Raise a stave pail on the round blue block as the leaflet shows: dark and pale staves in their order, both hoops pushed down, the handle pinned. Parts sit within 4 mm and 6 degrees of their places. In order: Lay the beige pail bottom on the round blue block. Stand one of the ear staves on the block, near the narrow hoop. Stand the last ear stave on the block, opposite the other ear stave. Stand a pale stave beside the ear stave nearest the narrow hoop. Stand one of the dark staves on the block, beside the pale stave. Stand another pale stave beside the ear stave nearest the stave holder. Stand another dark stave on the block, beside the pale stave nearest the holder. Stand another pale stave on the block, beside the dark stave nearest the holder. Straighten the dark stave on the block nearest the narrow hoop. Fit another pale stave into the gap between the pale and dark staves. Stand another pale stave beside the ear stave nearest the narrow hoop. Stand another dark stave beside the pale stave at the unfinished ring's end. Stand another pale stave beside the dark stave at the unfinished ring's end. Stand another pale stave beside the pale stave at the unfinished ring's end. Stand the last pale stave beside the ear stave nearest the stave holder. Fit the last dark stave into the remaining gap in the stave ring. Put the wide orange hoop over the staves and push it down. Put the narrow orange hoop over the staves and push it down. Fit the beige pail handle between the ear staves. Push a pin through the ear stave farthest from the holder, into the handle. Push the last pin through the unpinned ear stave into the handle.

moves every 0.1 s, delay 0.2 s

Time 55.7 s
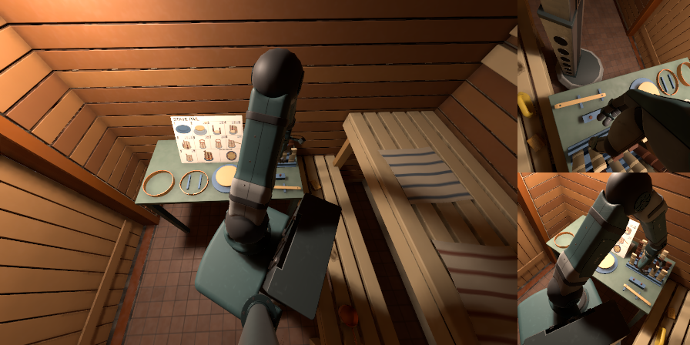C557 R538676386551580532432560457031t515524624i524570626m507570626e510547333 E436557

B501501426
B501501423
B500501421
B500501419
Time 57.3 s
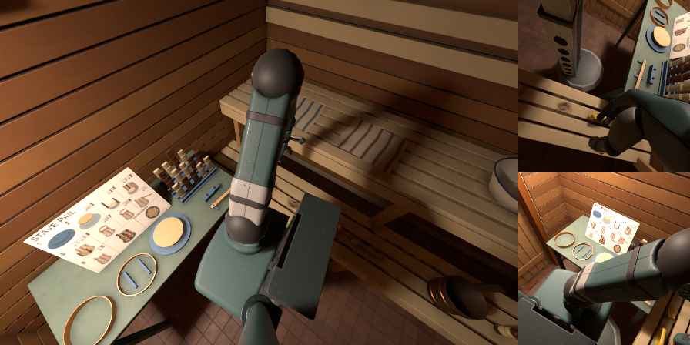C557 R538676386551580532432560457031t515524624i524570626m507570626e511547333 E436557

B501502469
B501502476
B501502484
R499500500 B501502492
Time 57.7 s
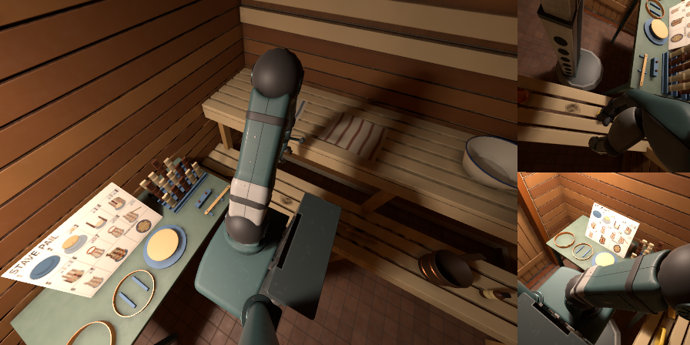C557 R538675386551580532432560457031t515524624i524570626m507570626e511547333 E436557

hold
hold
B500500500
E511500
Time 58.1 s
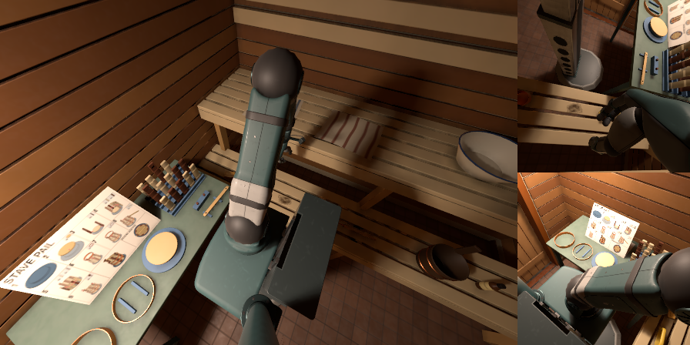C557 R538675386551580532432560457031t515524624i524570626m507570626e512547333 E436557

E535500
E568501
E600501
E625501
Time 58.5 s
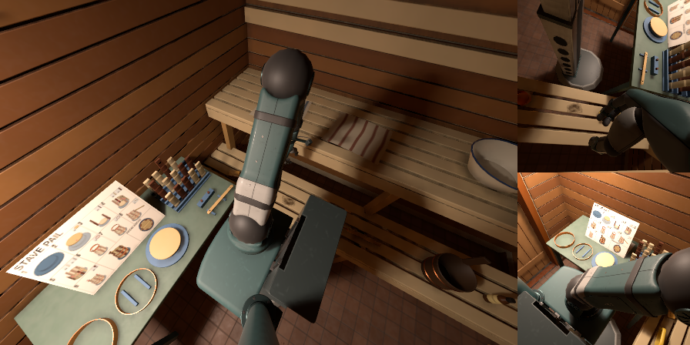C557 R550675383553580528429560463031t515524624i524570626m507570626e520547332 E441557

E638501
E638502
E623502
E596501
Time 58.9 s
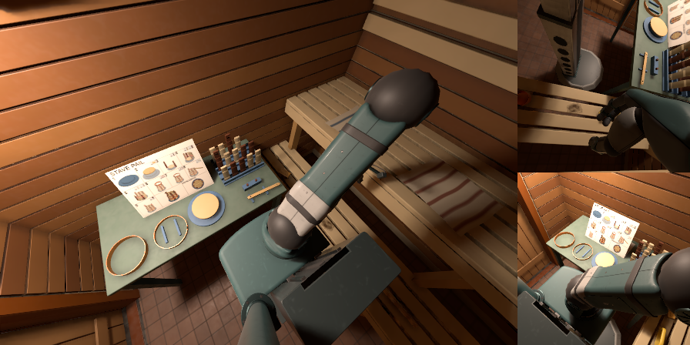C558 R621675338560580497420560504031t515524624i524570626m507570626e569546310 E472558

E561500
hold
hold
hold
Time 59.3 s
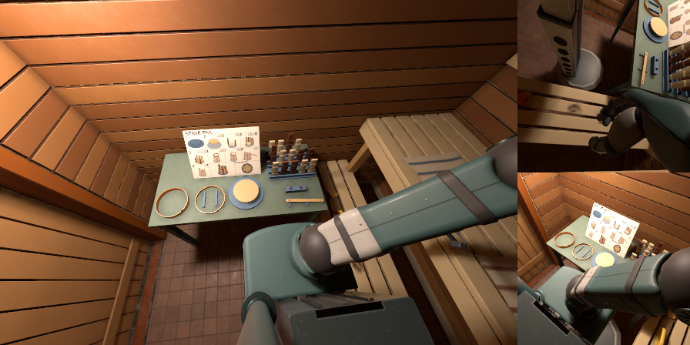C558 R653675282554580473429560536031t515524624i524570626m507570626e594546277 E495558

hold
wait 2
R499493502500499500500
R496486506500498500500
R489487518500493501500
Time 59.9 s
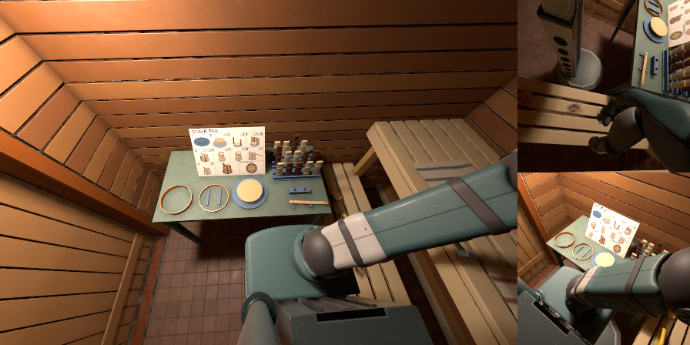C558 R654675280553580472429560537031t515524624i524570626m507570626e595546276 E496558

R481492532500487502500
R476496543499483502500
R472499549499480502500
R471500550499479503500
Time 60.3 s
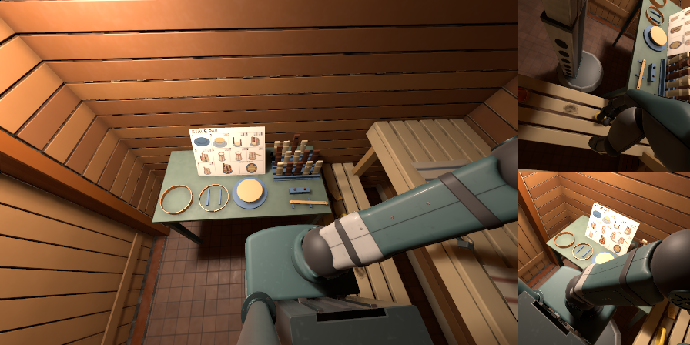C558 R648670291555581480424559526031t515524624i524570626m507570626e588542281 E496558

R470501550499478503500
R470500549499478502500
R468500548499478502500
R466500546499478502500
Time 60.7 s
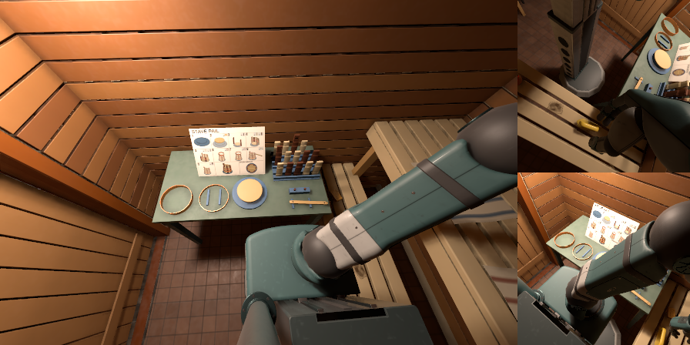C558 R636670311556582494418557503031t515524624i524570626m507570626e583542288 E496558

R464500545498478502500
R463500544498478503500
R462500542498478502500
R460500540499478502500
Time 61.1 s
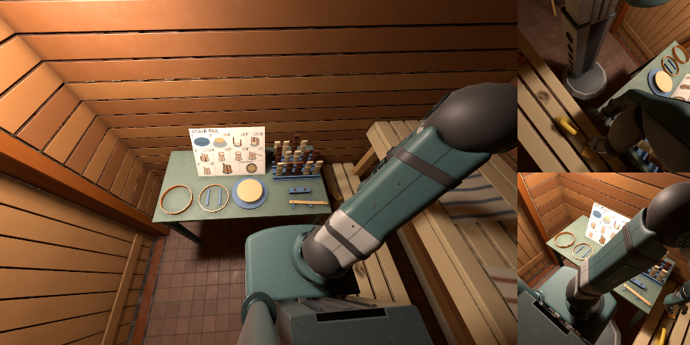C558 R618670335552585513420553471031t515524624i524570626m507570626e574542300 E496558

R459500538499478502500
R458500537498478502500
R457500538498479502500
R457500538498479502500
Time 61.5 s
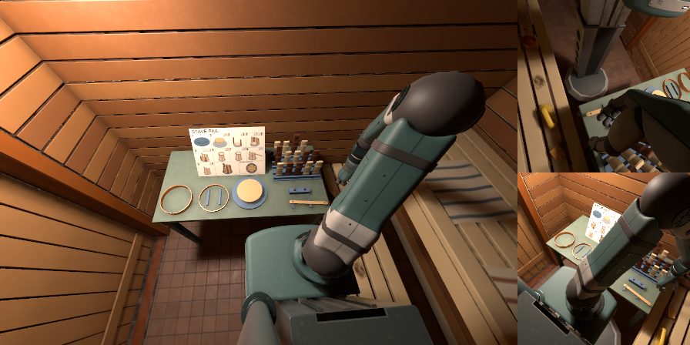C558 R602670351544586525431550448031t515524624i524570626m507570626e568543306 E496558

R458500538498479502500
R458501538498480502500
R458500538499481501500
R457500538499482501500
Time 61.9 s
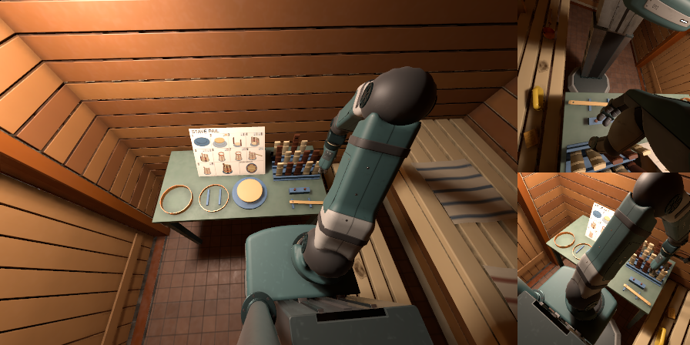C558 R581670368532589533449546427031t515524624i524570626m507570626e559546315 E496558

R457500539498483501500
R457500539498484501500
R458500539498484502500
R457500539498484502500
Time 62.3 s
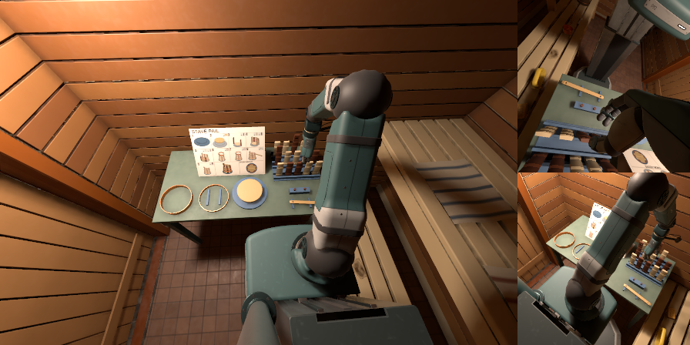C558 R561670384520590538470542415031t515524624i524570626m507570626e550553324 E496558

R458501538498486501500
R463507533498488501500
R471512527499491501500
R484516516500494501500
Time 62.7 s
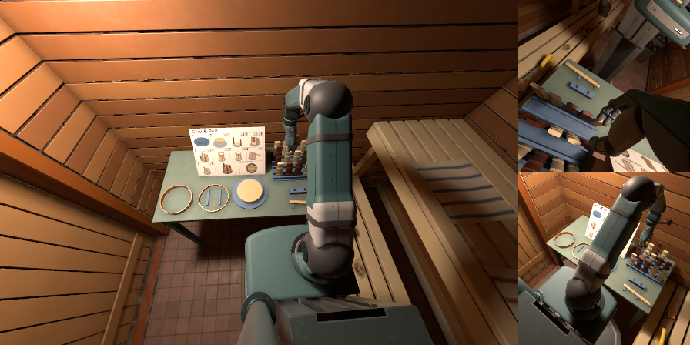C558 R541670401510592537490538408031t515524624i524570626m507570626e540564334 E496558

R495516506
R500510501
R501503500
hold
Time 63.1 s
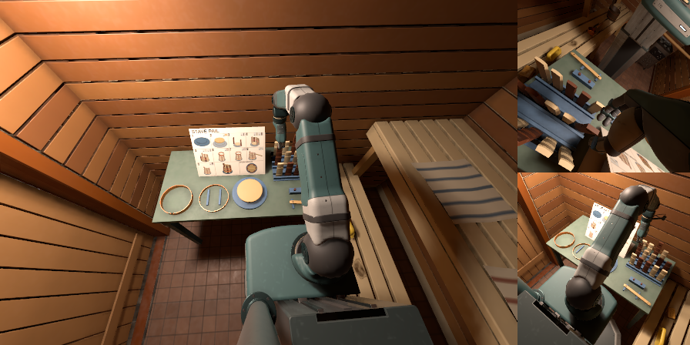C558 R532677409505593536498537407031t515524624i524570626m507570626e535574339 E496558

hold
hold
R500509499
R500519499
R500523500
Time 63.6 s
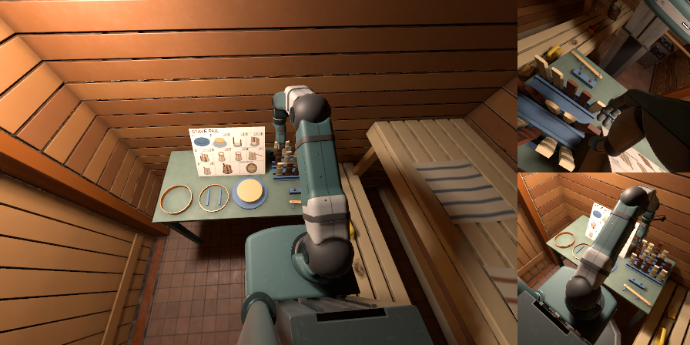C558 R532677409505593537498537407031t515524624i524570626m507570626e535574340 E496558

R500521500
R500513499
hold
hold
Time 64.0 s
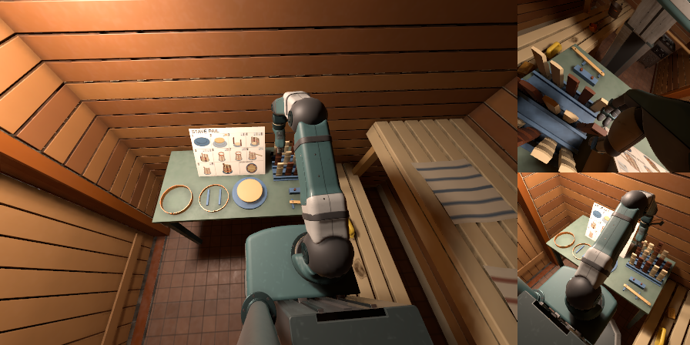C558 R532687408505593537498537407031t515524624i524570626m507570626e535580342 E496558

Rt500505500i500493499m500494499
hold
Ri500493500m500494500
Rt500504500i500495500m500495500
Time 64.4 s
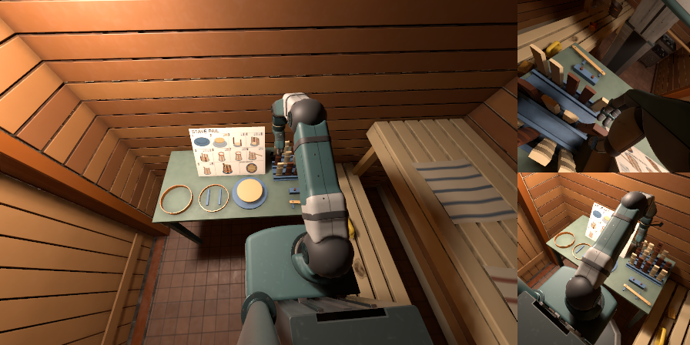C558 R532687408505593537498537407029t515525624i524569626m507569626e535580342 E496558

Rt500504500i500495500m500496500
Ri500494500m500495500
Rt500504500i500495500m500495500
Rt500504500i500495500m500495500
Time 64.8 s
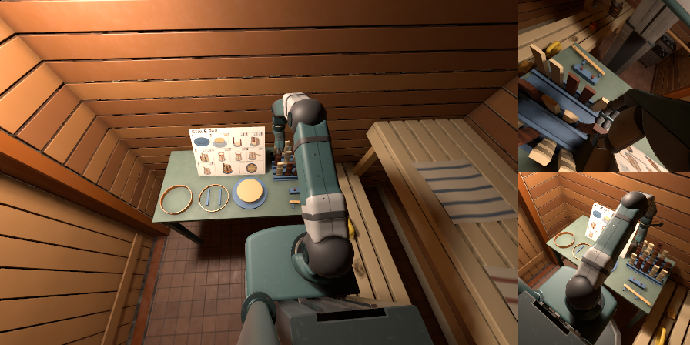C558 R532687408505593537498537407016t515530624i524561625m507561625e535579342 E496558

Rt499500500i500494500m500497500
Rt500503499i500498499m500499499
Rt500509497i499497498m499497498
Rt502515495i499496497m499495497
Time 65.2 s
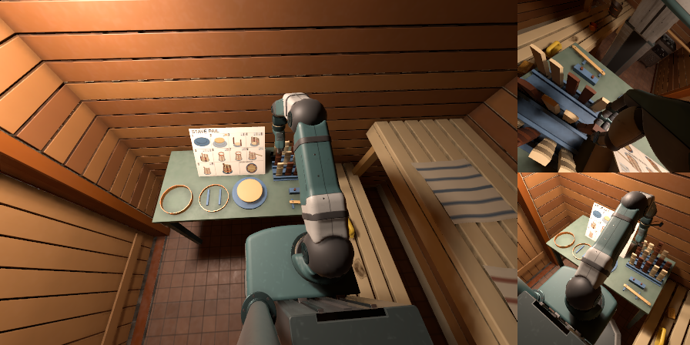C558 R532687408505593537498537407010t515531625i524555626m507557626e535579342 E496558

Ri498495498
Ri498494498m500494497
Rt501512497
Rm500494498
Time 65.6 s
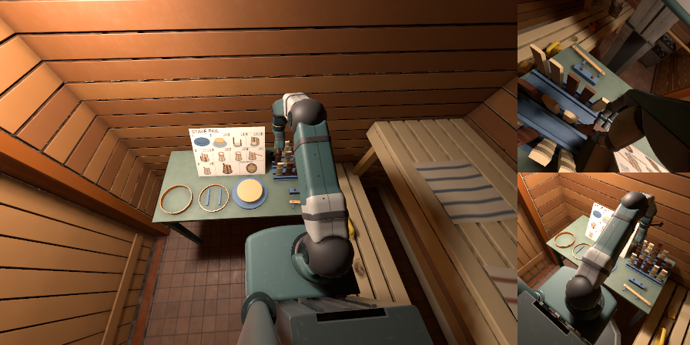C558 R532687408505593537498537407007t515534624i524555625m506557625e535580342 E496558

hold
R500499500
R500493500
R500484500
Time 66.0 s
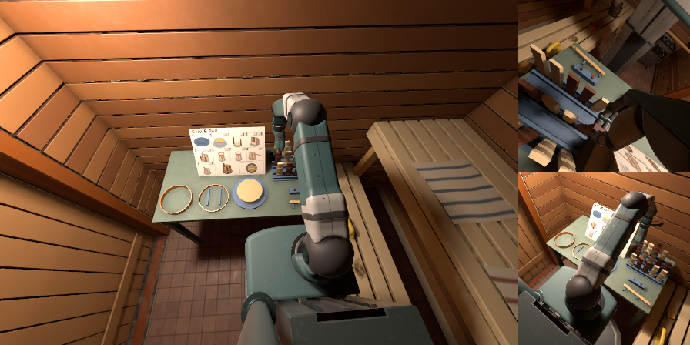C558 R532687408505593537498537407007t515534624i523555625m507557625e535580342 E496558

R501473495
R501465490
R501457488502500500500
R500451489505500501500t501512496i499492497m499494497
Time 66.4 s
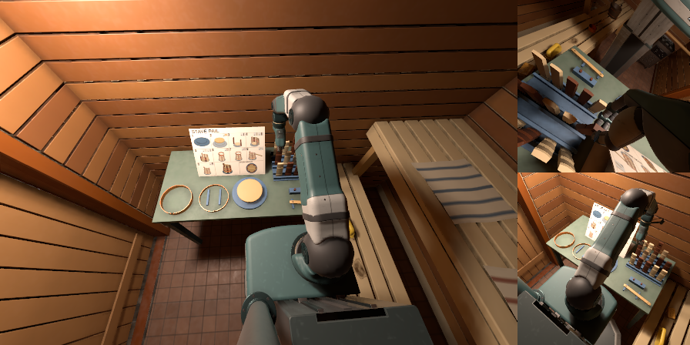C558 R532681407505593537498537407007t515534624i523556625m507557625e535575340 E496558

R499445492508500501500
R496444494510502501500
R484452490510507500500
R471465485508512499500
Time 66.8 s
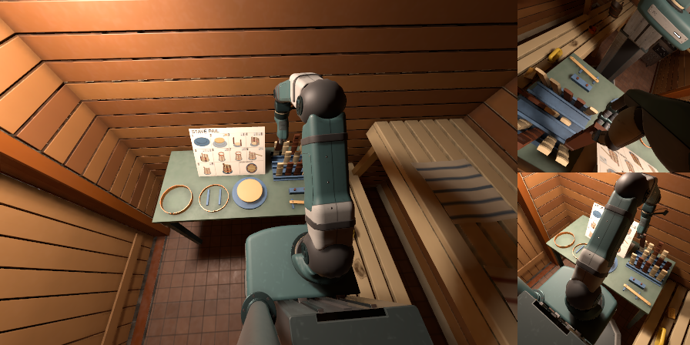C558 R532659404504590544498544410005t515535624i524555625m506556625e536558328 E496558

R461481481505516498500
R455494479502518498500
R453499479501519498500
R453500479501519498500
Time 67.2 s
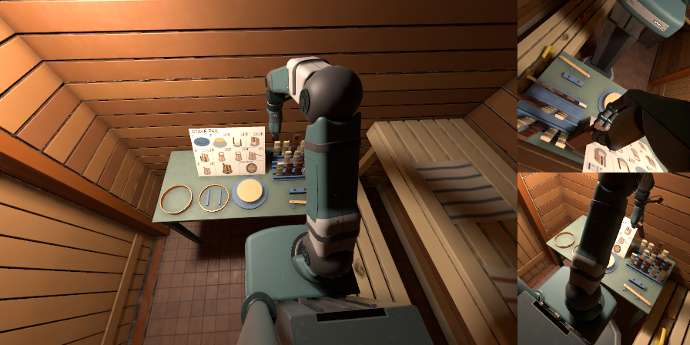C558 R521643398514583554484555418005t515535624i524555625m506556625e533546316 E496558

R454500478501519498500
R454501477501520498500
R453501478501520499500
R453501479501520499500
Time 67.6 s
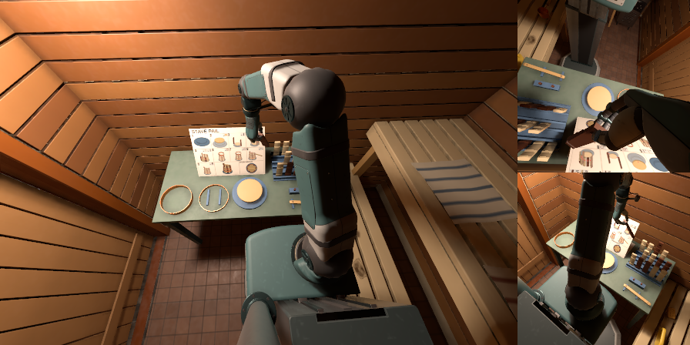C558 R498643386533582547460558429005t515535624i524555625m506556625e522546311 E496558

R454501479501521499500
R454501479501521499500
R454500480502521499500
R454501480502521499500
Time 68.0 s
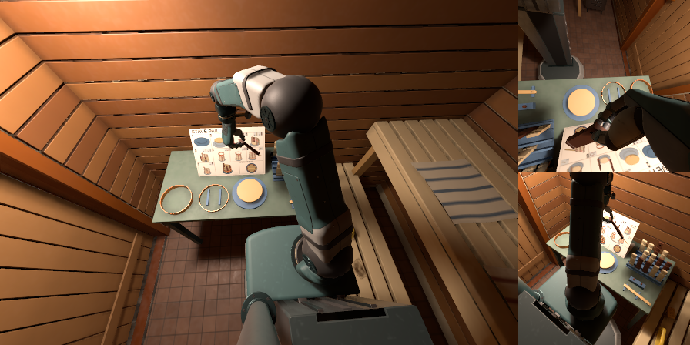C558 R481643377546580537443559443005t515535624i524555625m506556625e515547309 E496558

R453501479502522499500
R454502479502522500500
R455508480502522500500
R458518482501521500500
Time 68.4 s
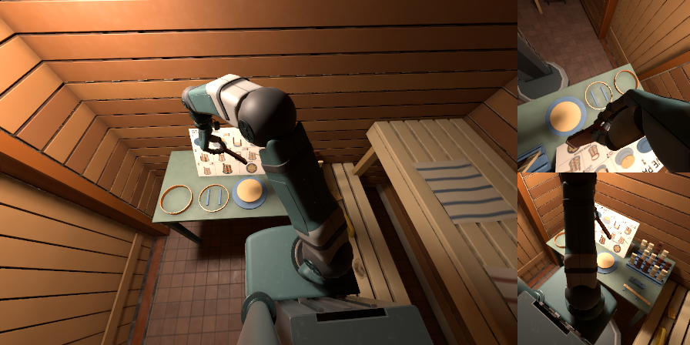C558 R458643365558579520428561469005t515535624i524555625m506556625e503553307 E496558

R465535486501516500500
R473550490501511500500
R484559495
R492562499
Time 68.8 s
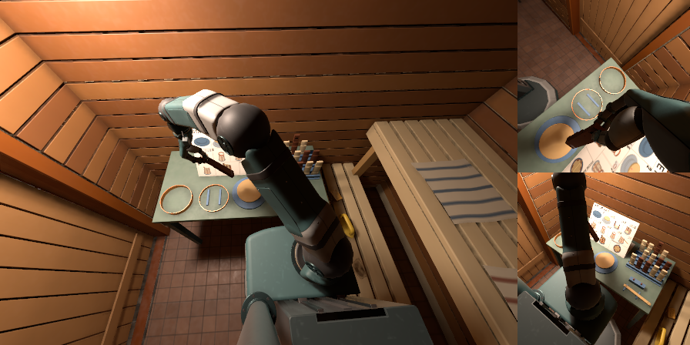C558 R442651358562578505422562489005t515535624i524555625m506556625e495560308 E496558

R496560500
R497555500
R498541500
R499526500
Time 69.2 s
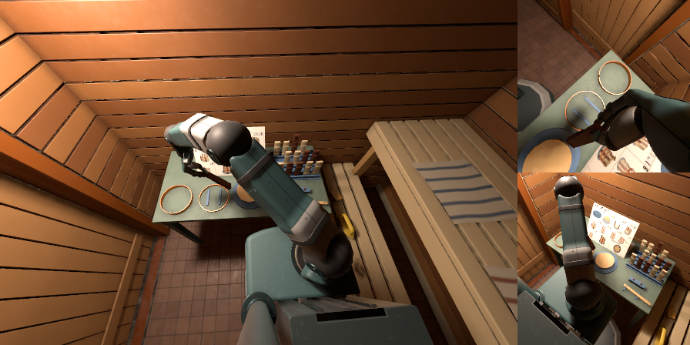C558 R437680356562578503422562493005t515535624i524555625m506556625e485577313 E496558

R500512500
hold
hold
Ri499493498m500495498
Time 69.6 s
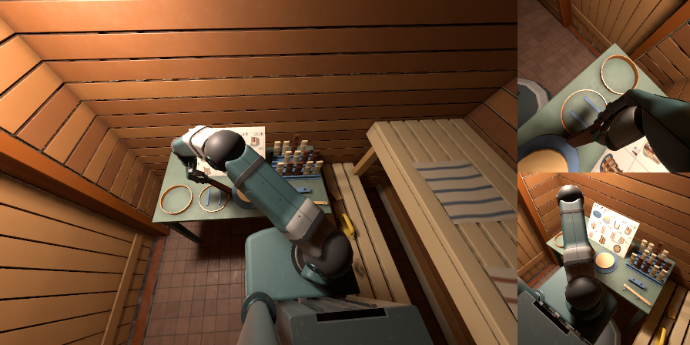C558 R436689356562578503422562493005t515535624i524555625m506556625e483581314 E496558

R501500501
R507501502499502498500
R512502503498503497500
R513503503498504497500
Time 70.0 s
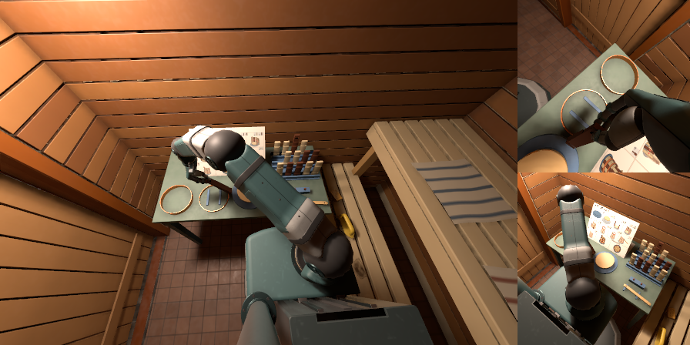C558 R436689356562578503422562493005t515535624i524555625m506556625e483581314 E496558

R512504503498503497500
R509505502499502498500
R505505501t501510497i498495498m500496498
R502503500t500503499i499498499m500499499
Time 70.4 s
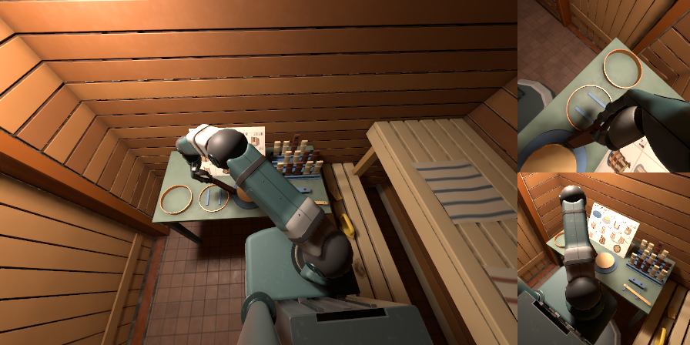C558 R442691357565576497424565494005t515535624i524554625m506556625e485582316 E496558

R500501499500500500500t500499500i500501500m500501500
Rt500497500i501503500m500503500
R500500500t500495500i501505500m500505500
Rt500496500
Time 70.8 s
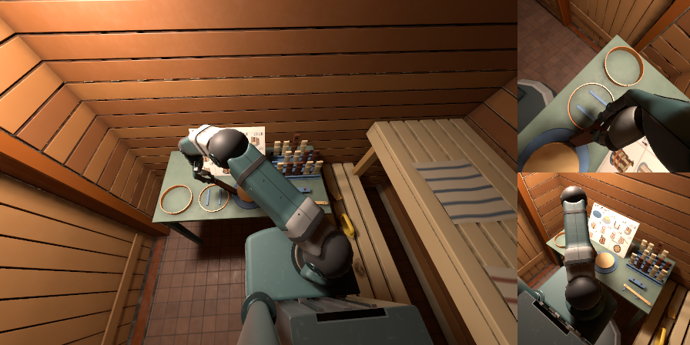C558 R443692357565576497424565495008t515533624i524555626m506557625e485582317 E496558

Rt500499500i500503500
hold
R501499500
R505498500
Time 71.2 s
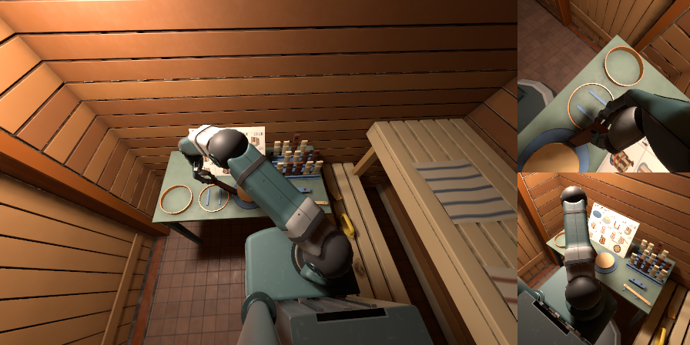C558 R443692357565576497424565495016t515530624i525560625m507561625e485582317 E496558

R508496501
R511495501
R513494501
R515494502i500502500m500501500
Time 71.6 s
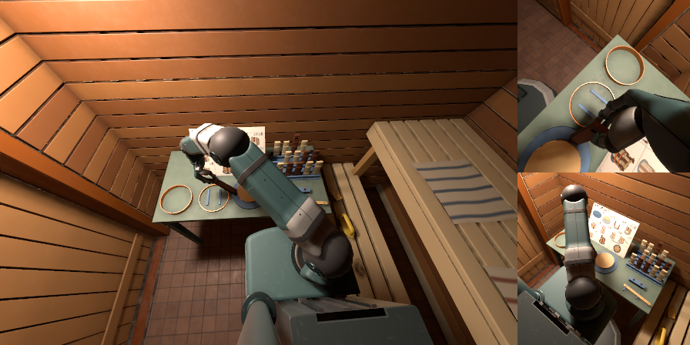C558 R445691358565576497424565495016t515530624i524560625m507562625e486581317 E496558

R517493502i500503500
R518494501
R518495501500500500500
R518496501
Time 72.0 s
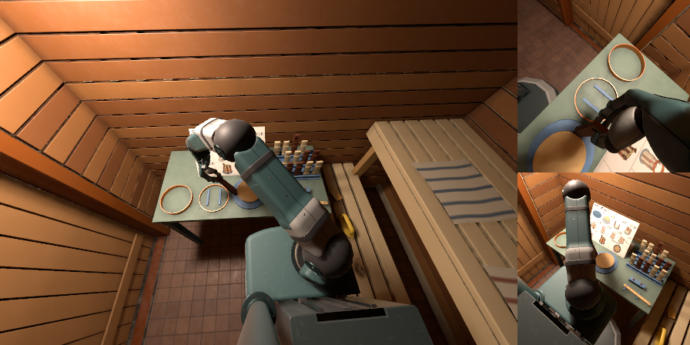C558 R452688358565576496424565495017t515530624i524562625m507562625e489576317 E496558

R518496501i499500500
R517497501
R516498501500500500500
R515499501
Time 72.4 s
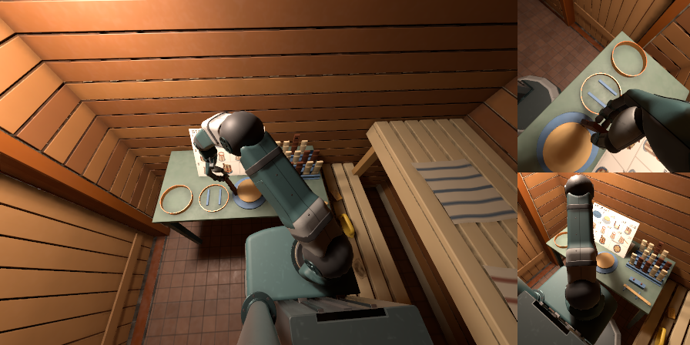C558 R460687359565576496424564495017t515530624i524563625m507563625e494571318 E496558

R513499501m500501500
R511500500
R510500500t500495500i500505500m500506500
R506500500
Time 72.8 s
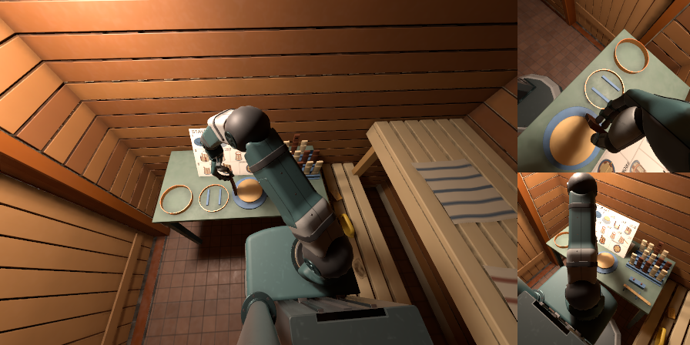C558 R466686359564576496424564495018t515530624i524563625m507563625e497568318 E496558

R502500500t500495500
hold
Ri500501500
hold
R500500500500500500500
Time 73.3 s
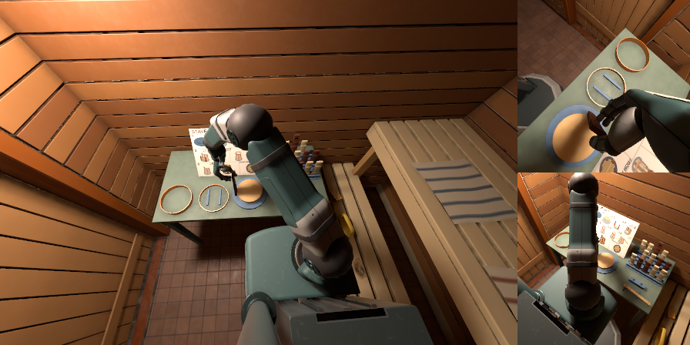C558 R468687359564576496424564494028t515525624i524568625m507569625e498567319 E496558

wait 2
R501492500
R501483500
R500472500
R500463501500501500500i500501500m500501500
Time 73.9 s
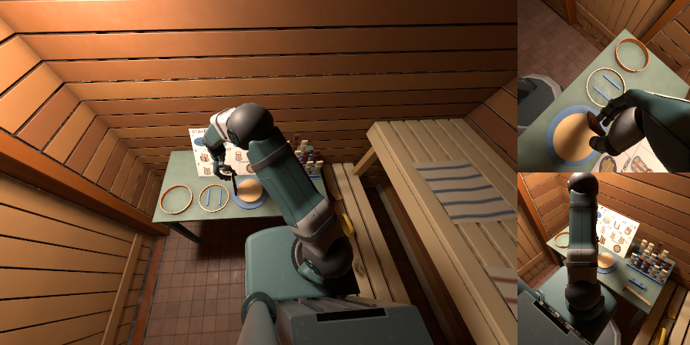C558 R469684359564576496424564494029t515525624i524569625m507569625e499566318 E496558

R504467503500506499500
R509477507500513499500
R517489516500526498500
R525497524500539497500
